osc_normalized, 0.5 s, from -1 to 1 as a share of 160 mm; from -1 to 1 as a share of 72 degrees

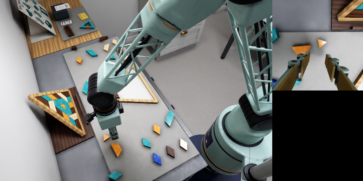R 625 224 104, 1 -2 -100, 59 -80 2, 50. Base. Camera 401 526 926, 19 -55 -81, -95 -31 -1

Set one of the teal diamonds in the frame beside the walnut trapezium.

[-0.303, 0.676, -0.038, 0.000, 0.001, 0.124, 0.43, 0.000, 0.000, 0.000]
